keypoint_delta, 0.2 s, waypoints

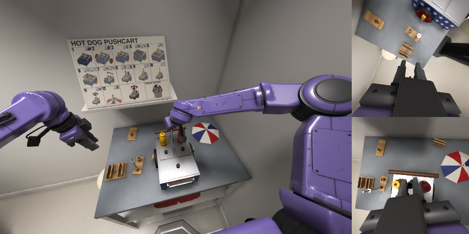R -22 445 406, -23 87 45, 89 0 45, 16. L -330 398 270, 15 98 9, 51 0 -86, 26. Base. Head -12 43. Camera 715, 0 68 73, 100 0 0

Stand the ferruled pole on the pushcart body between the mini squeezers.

R501501501486500492513500505 L500508507507501496494500512
